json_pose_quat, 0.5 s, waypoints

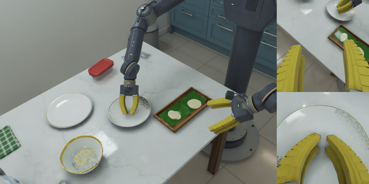R 791 -107 24, 46 45 -77, 69 -72 0, 13. L 624 285 215, 47 -62 -63, -65 -72 23, 89. Camera 1169 663 986, -37 -62 -69, -80 59 -10
{"right": {"position": [0.791, -0.107, 0.024], "rotation": [0.128, -0.872, -0.352, -0.316], "gripper": 0.013}, "left": {"position": [0.624, 0.285, 0.215], "rotation": [0.248, 0.858, -0.279, 0.352], "gripper": 0.089}}

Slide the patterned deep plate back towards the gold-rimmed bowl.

{"right": {"position": [0.849, -0.044, 0.022], "rotation": [0.121, -0.879, -0.290, -0.358], "gripper": 0.012}, "left": {"gripper": 0.088}}
